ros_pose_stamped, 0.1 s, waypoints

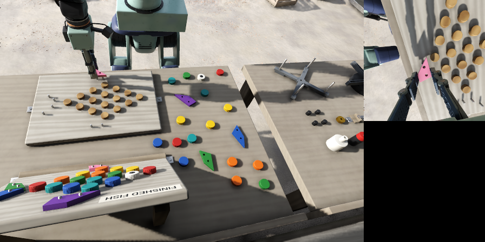R 264 -196 71, 0 0 -100, 100 6 0, 33. Base. Camera 868 -23 639, -53 18 -83, 14 98 13
pose: {position: {x: 0.2640, y: -0.1956, z: 0.0707}, orientation: {x: -0.685, y: -0.729, z: 0.001, w: 0.002}}
gripper: {position: 0.0332}
base: {forward: 0.0000, left: 0.0000, turn_left: 0.000}

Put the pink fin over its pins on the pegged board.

pose: {position: {x: 0.2629, y: -0.1951, z: 0.0687}, orientation: {x: -0.689, y: -0.725, z: 0.001, w: 0.003}}
gripper: {position: 0.0000}
base: {forward: 0.0003, left: -0.0002, turn_left: 0.000}
